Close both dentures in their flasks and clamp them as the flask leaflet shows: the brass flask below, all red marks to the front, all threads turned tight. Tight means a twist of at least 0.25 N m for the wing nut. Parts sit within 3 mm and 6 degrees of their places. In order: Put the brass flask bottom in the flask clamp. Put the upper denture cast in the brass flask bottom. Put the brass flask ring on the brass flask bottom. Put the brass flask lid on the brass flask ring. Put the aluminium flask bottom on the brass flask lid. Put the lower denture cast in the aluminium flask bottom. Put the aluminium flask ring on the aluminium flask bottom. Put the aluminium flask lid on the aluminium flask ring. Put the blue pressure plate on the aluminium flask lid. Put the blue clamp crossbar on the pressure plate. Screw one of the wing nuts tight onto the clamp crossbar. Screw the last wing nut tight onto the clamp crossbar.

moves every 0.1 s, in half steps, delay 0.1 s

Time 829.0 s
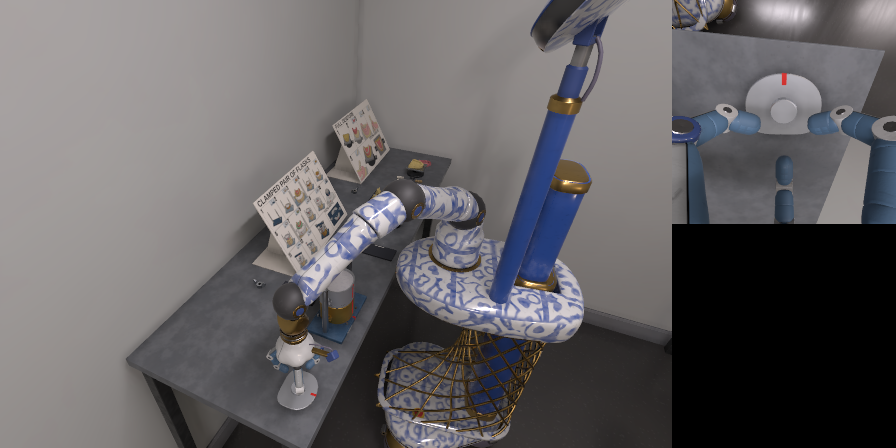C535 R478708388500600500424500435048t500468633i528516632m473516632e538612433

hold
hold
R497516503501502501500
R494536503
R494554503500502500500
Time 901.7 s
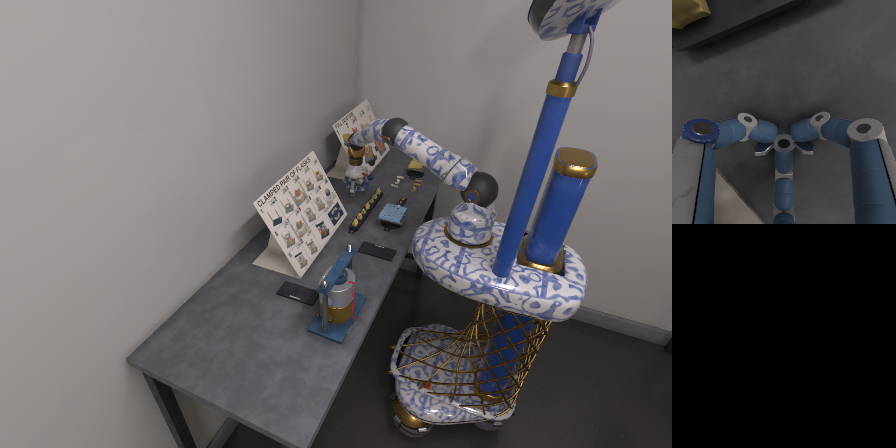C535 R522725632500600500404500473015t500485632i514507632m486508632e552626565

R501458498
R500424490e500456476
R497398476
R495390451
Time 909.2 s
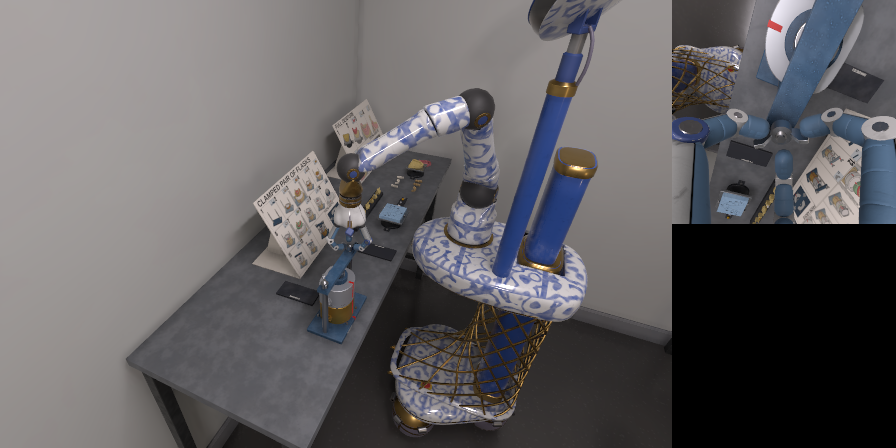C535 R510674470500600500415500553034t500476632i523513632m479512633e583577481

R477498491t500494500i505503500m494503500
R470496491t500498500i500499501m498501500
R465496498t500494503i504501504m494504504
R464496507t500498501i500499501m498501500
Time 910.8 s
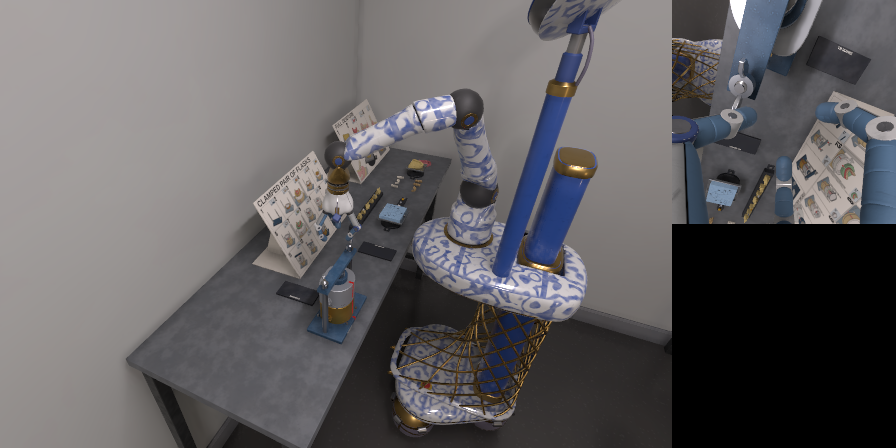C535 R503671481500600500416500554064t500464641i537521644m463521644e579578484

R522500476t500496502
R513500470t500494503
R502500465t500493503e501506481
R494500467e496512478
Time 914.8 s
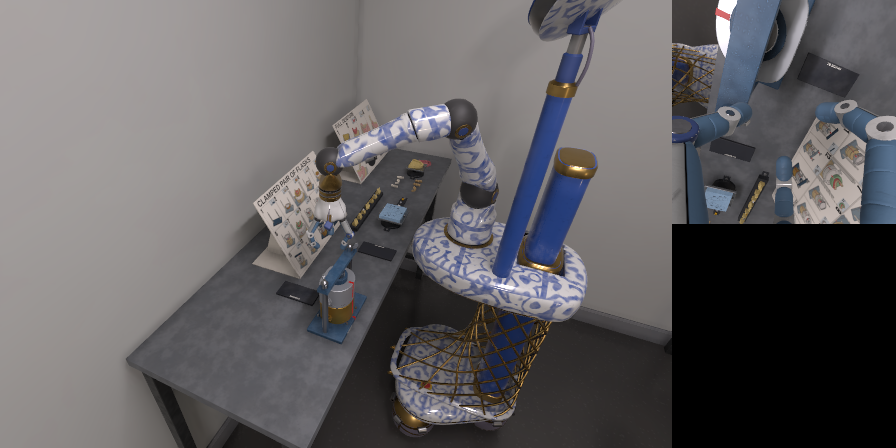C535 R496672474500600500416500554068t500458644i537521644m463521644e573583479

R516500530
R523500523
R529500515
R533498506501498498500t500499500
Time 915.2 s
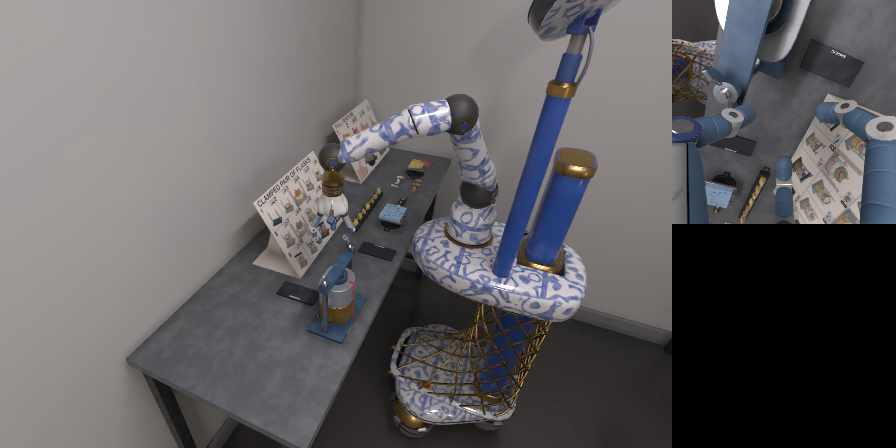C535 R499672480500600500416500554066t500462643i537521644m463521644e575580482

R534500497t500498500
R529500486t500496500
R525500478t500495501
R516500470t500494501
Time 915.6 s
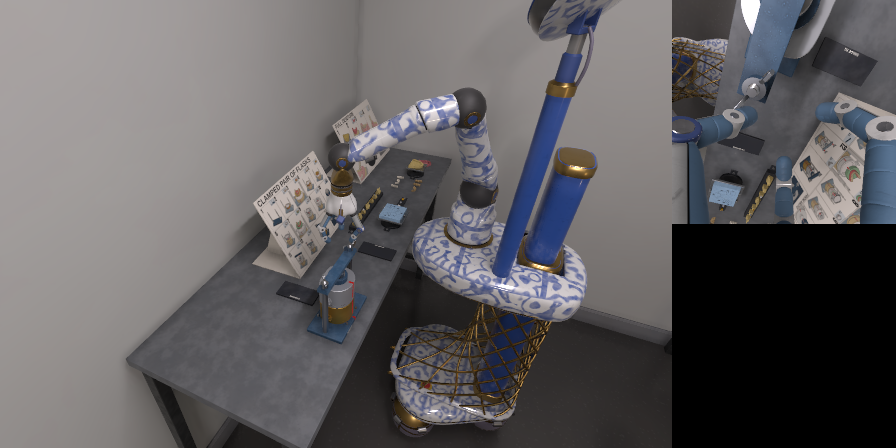C535 R505672480500600500415500553065t500463643i537521644m463521644e580578484

R508500467
R497500466t500494501
R489500470
R478502475
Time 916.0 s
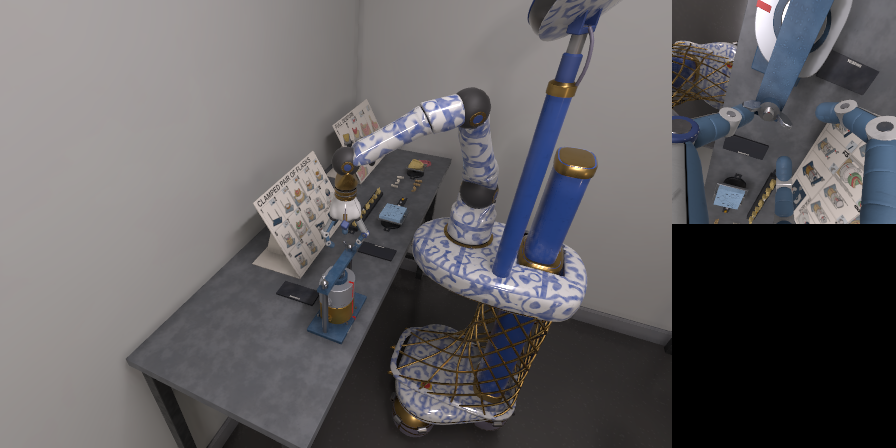C535 R507672474501600500415500553068t500459644i537521644m463521644e581578482

R471500482
R469500493
R467500502t500501500
R470500511t500503500
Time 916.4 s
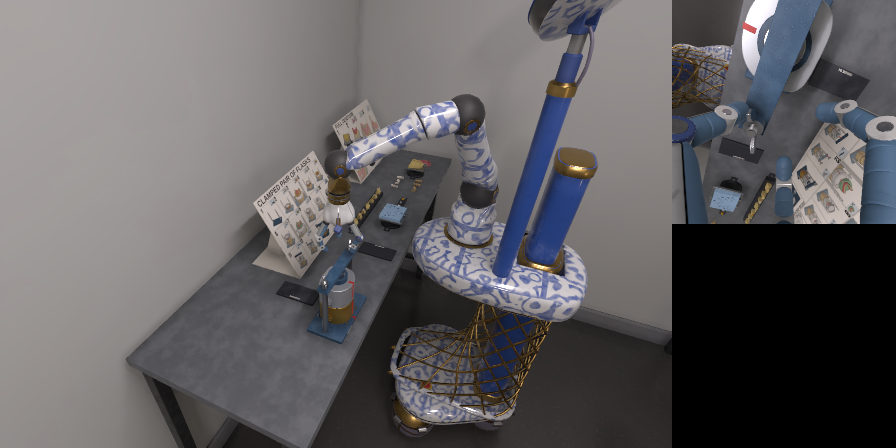C535 R502672470501600500415500553071t500455644i537521644m463521644e577581479

R475500519t500504500e482510495
R482500526t500505500
R488500531t500506499
R498500535t500507499
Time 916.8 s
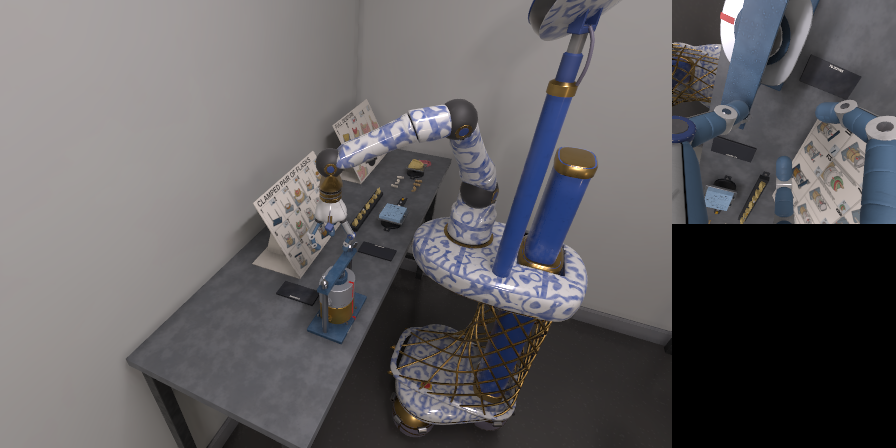C535 R497672473501600500415501553071t500454645i537521644m463521644e573583478

R508500535t500507499
R518500530
R526500523
R531500512
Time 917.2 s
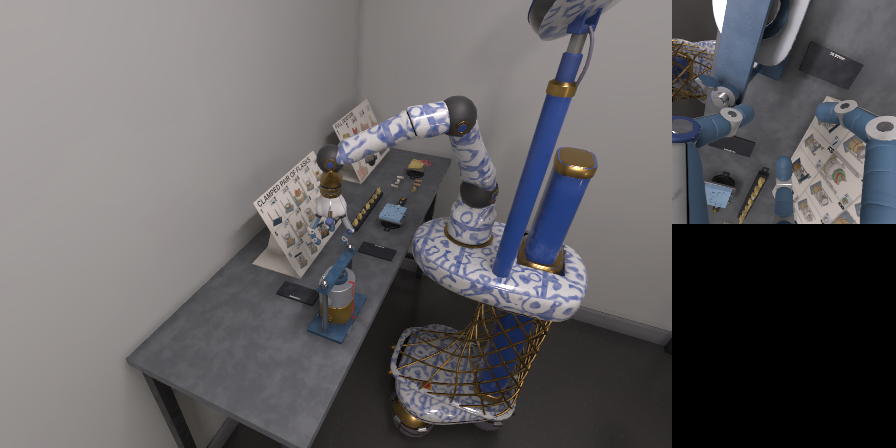C535 R498672479500600500415500553066t500461644i537521644m463521644e574581481

R534500504t500499500
R533500494t500498500
R527500485t500496500
R522500476t500495501
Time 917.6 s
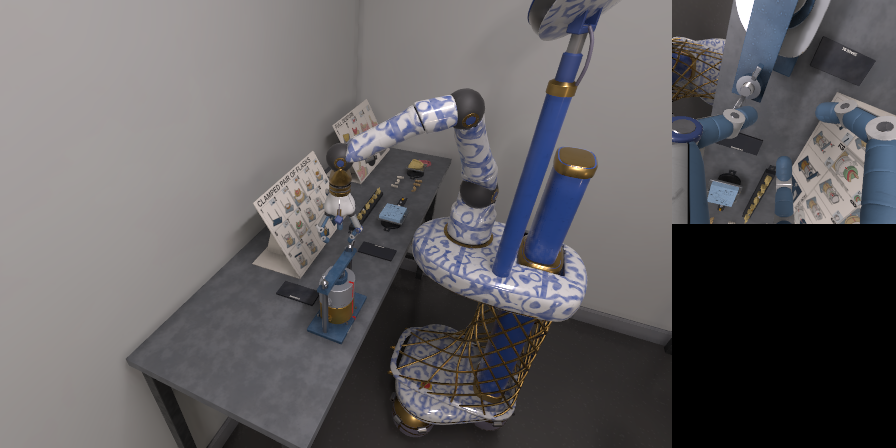C535 R504672481500600500415500553065t500464643i537521644m463521644e579578483

R516500470t500494501
R506500467t500494501
R497498469
R497488483t500496500
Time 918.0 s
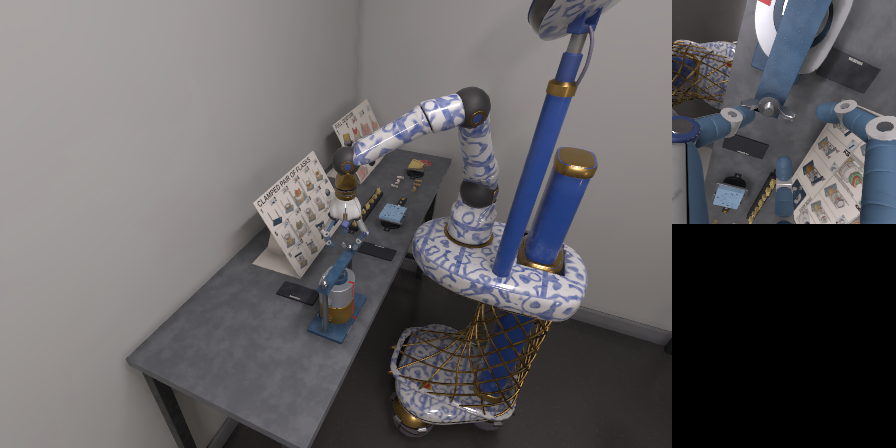C535 R507672475500600500415500553067t500460644i537521644m463521644e581577482

R501476498500494500500t500501498i497499497m503498497
R503476502499472502500t500507493i492496490m508495490
R504488501500446500500t500513489i489494489m511494489
R504496498500418500500t500512491i490494492m510494492e501496513
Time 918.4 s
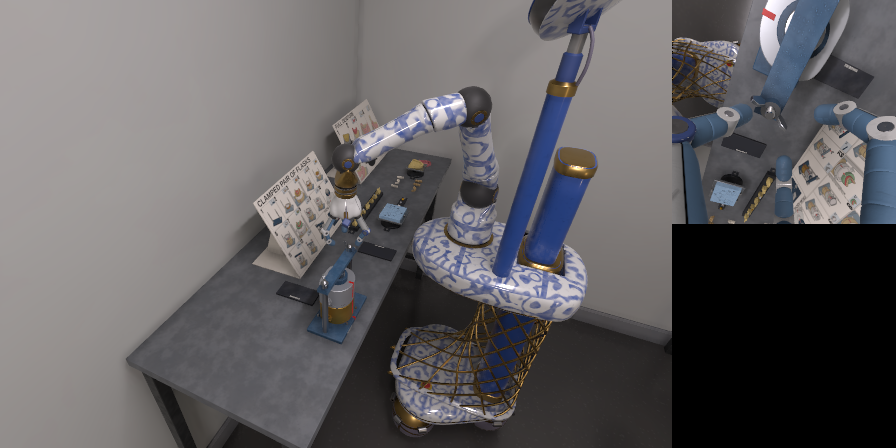C535 R507669473500600500411500546061t500460641i533519641m467519641e582577483

R505498496500400500500t500508495i497498497m503498497
R506498495500392500500i497498499m503498499
R506498495500390500500t500501500
R506498495500392500500t500496504i492496497m508496497
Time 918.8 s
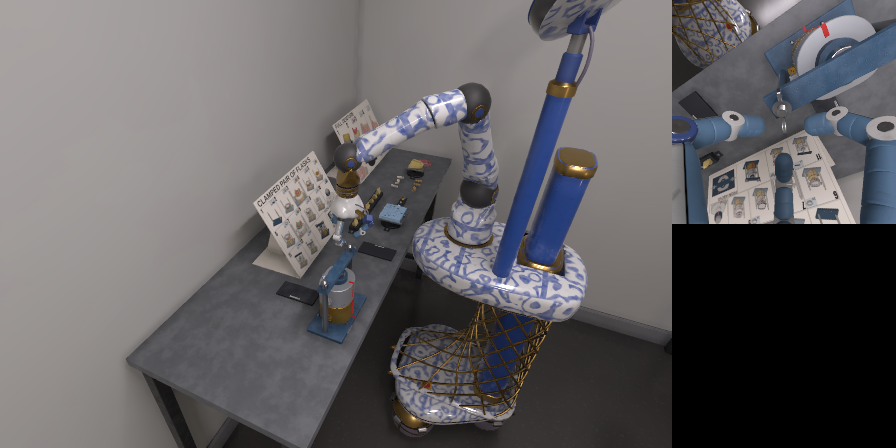C535 R508668472500600500402500481041t500473633i525514633m475514633e583575487

R506500495500392500500t500493503i499499500m501499500
R506500495500392500500t500502499e499498509
R506498495500392500500e500498507
R506498492500398500500
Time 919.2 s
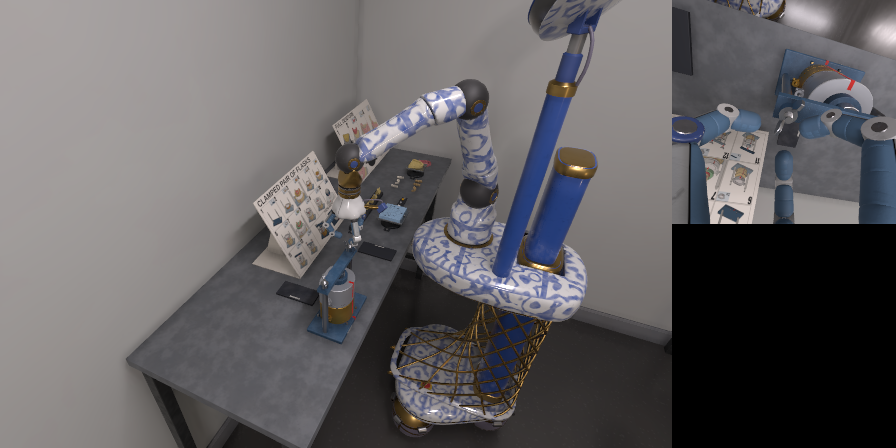C535 R510668471500600500443500418038t500468635i522512632m478512632e582575490

R505498496500410500500
R504500498500432500500
R503500499500456500500
R501500498500480500500
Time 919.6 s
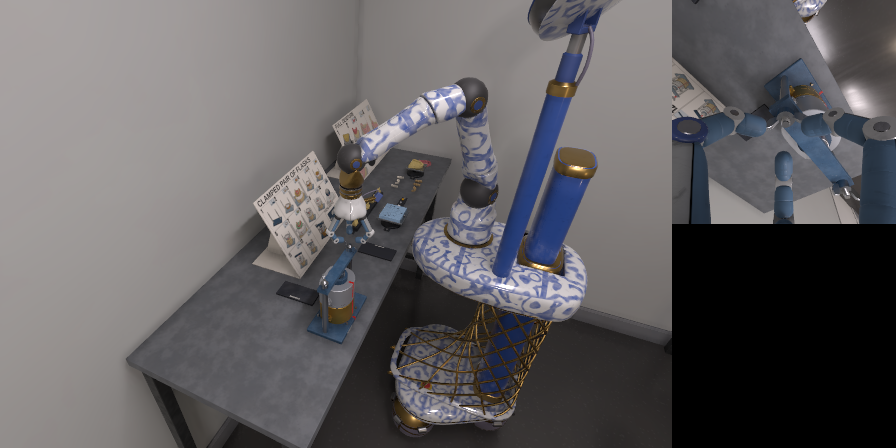C535 R511668470500600500503500400037t500473633i523513633m477513633e582574492

R500500500500494500500
hold
hold
R500506500500492500500
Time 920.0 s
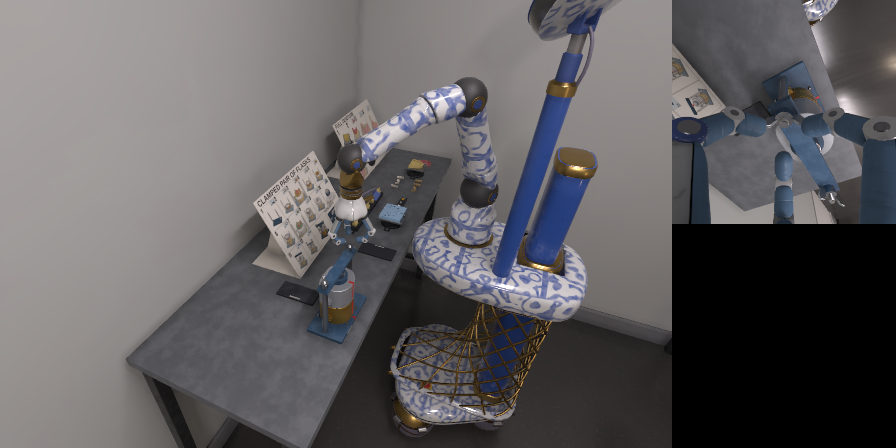C535 R511668470500600500513500401037t500473633i523513633m477513633e582574493

R500516500500484500500
R500530500500488500500
R500538500500494500500
R500536500
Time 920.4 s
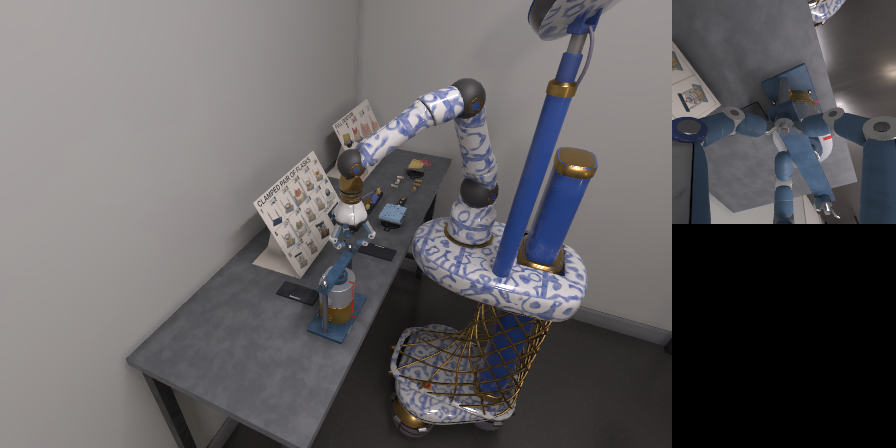C535 R511672470501600500520500402037t500473633i523513633m477513633e581575492

R500526500
hold
hold
R502500501
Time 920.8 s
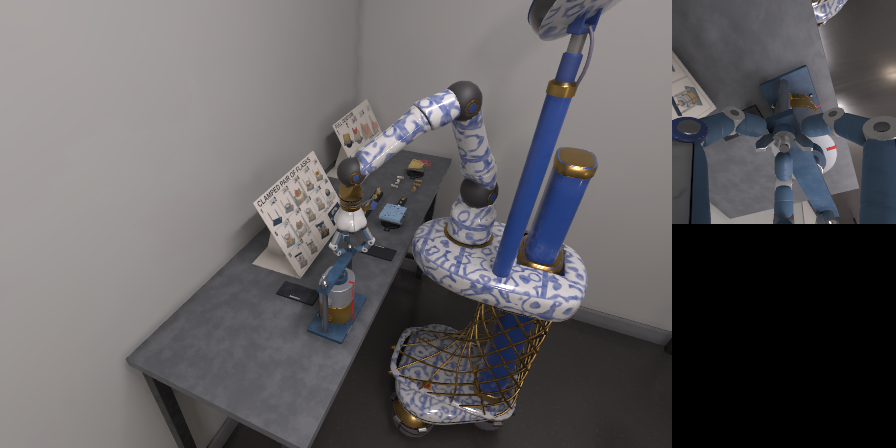C535 R511677470501600500521500402037t500473633i523513633m477513633e579576491

Rt500505500i495498500m505498500
hold
Rm505498500
Rt500503500i496497500m505497500
Rt500503500i496497500m504497500
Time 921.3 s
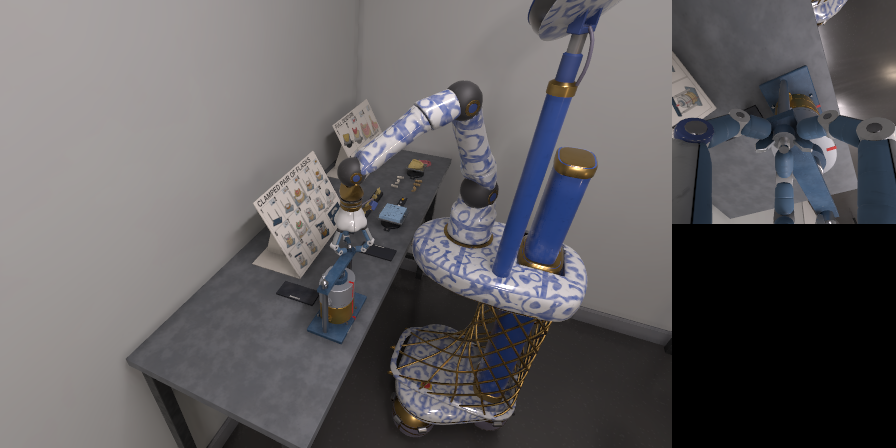C535 R511677470500600500521500402027t500478633i519511633m482511633e579576491

Rt500503500i496497500m504497500
Rt500504500i495498500m505497500
Rt500504500i495498500m500500499
Rt500504499i495498499m500500499
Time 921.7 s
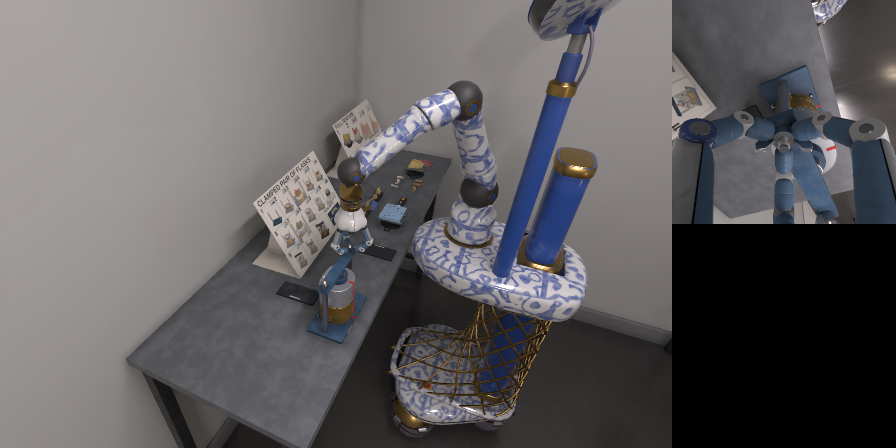C535 R511677470500600500521500402018t500482633i515508633m485508634e579576491

Rt500502498i495498497m506497497
Rt500507494i488494491m514492491
Rt500510492i485491487m518490487
R499500502500526500500t500509493i485492488m516491488
R499498502500570500500t500509494
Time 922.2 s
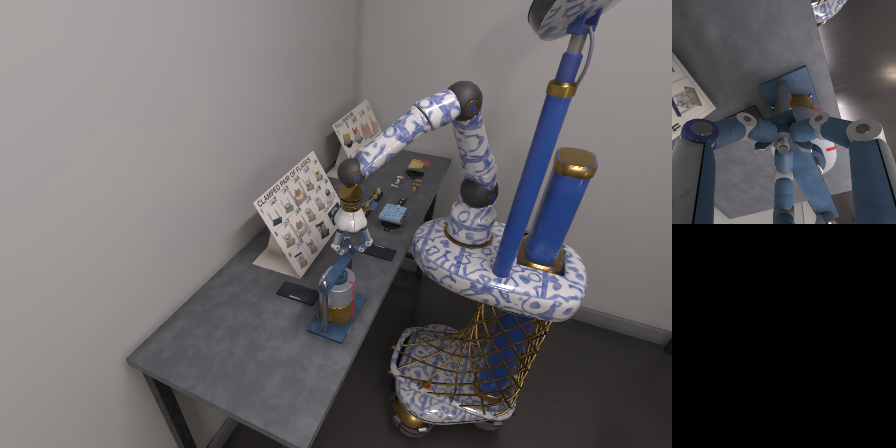C535 R511677470501600500519500402015t500484632i513507632m486508632e579576491

R500498500500602500500t500510494i483493488m516490488e508502481
R500498500500614500500t500511492i482492486m518489486
R500498500500616500500t500513491i480491484m519488484
R501498503500616500500i479491483m520488483
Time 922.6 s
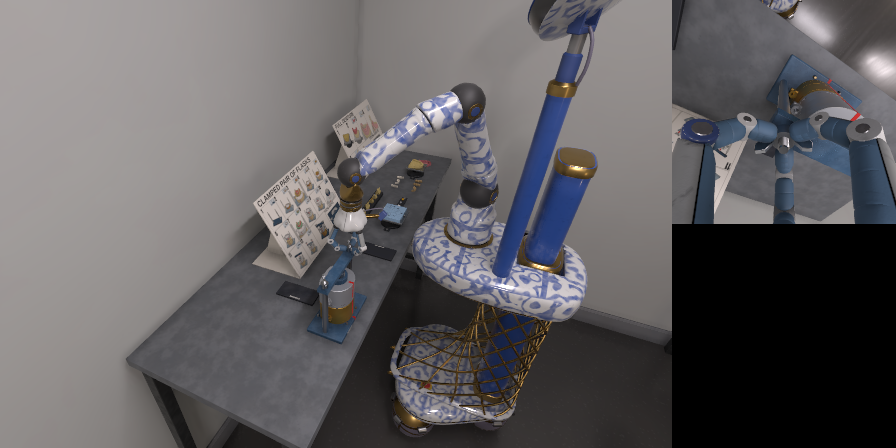C535 R511677470500600500450500413015t500484632i514506632m487508632e580576488

R502498501500616500500e509504477
R502498501500616500500
R500498500500606500500
R500498500500588500500
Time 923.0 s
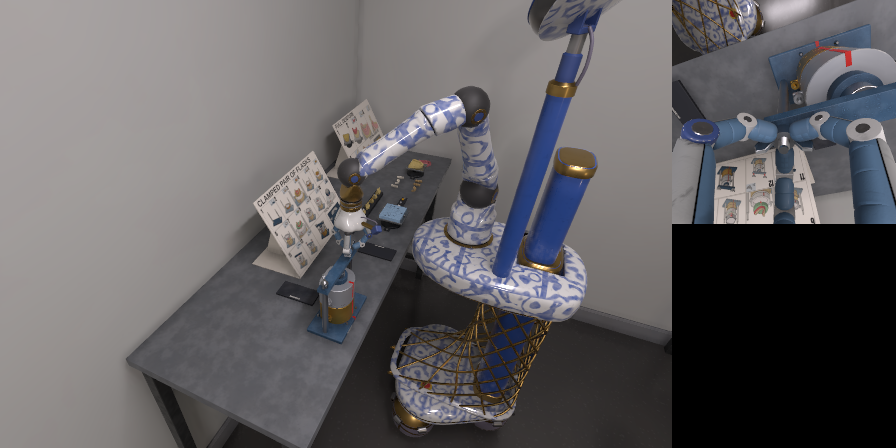C535 R511677470500600500402500478015t500484632i514506632m487508632e582577484

R500498500500574500500
R500498500500568500500
R500498500500568500500e505504482
R500498500500570500500
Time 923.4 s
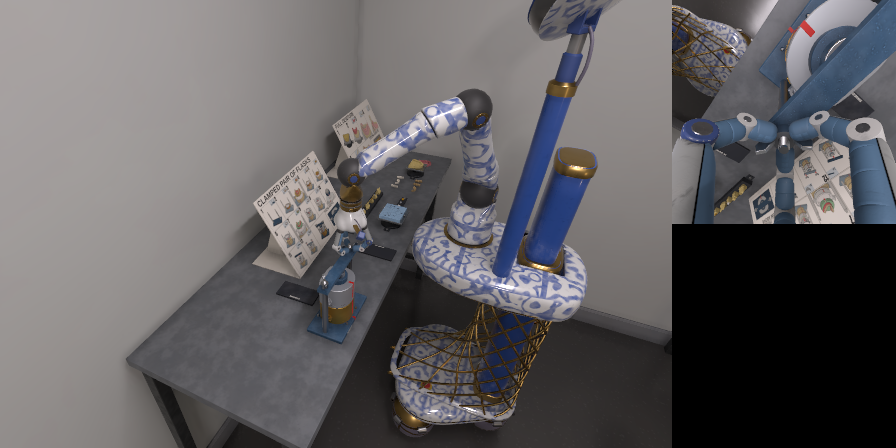C535 R511677470500600500405500531015t500484632i514506632m488509632e582578481

R500498500500568500500
R500498500500568500500i478493482m518486483
R500498500500568500500
R500498500500568500500e508508479
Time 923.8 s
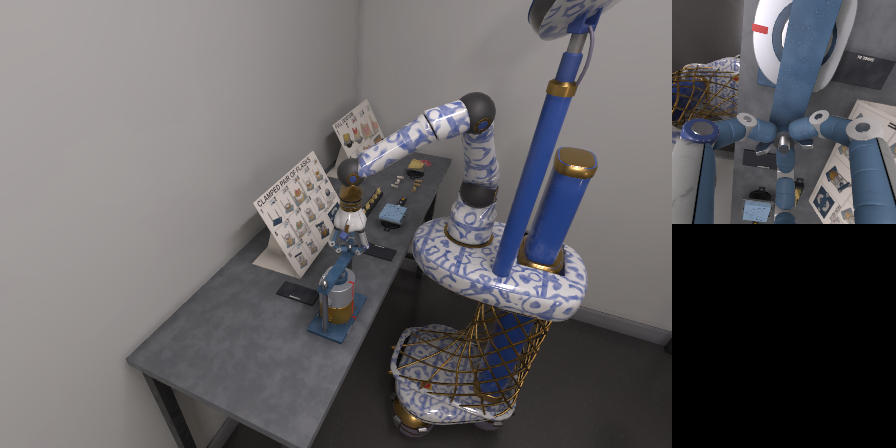C535 R511677470501600500430500572015t500484632i515505632m488509632e583579477

R500498500500560500500
R500498500500546500500i476495482m517484483
R502498501500528500500
Ri475498482m516482483
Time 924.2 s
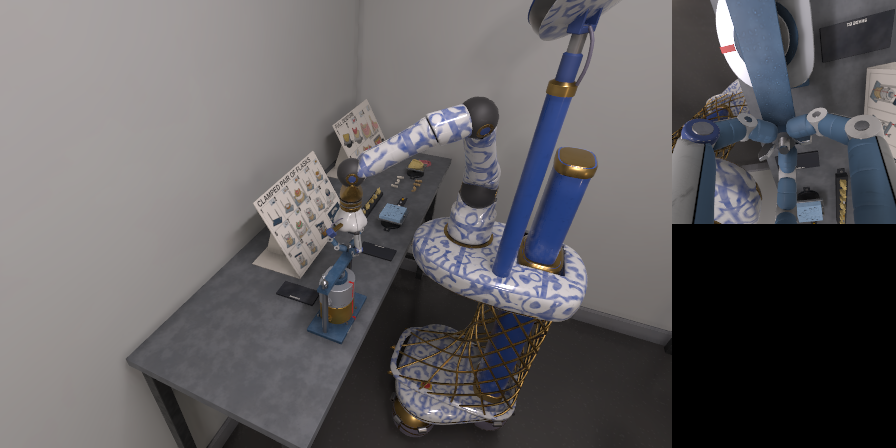C535 R511677470500600500462500592015t500485632i516502632m489511632e584580474

hold
Ri474499482
hold
R501498503500510500500i474500482m516481483
R501498503499524502500
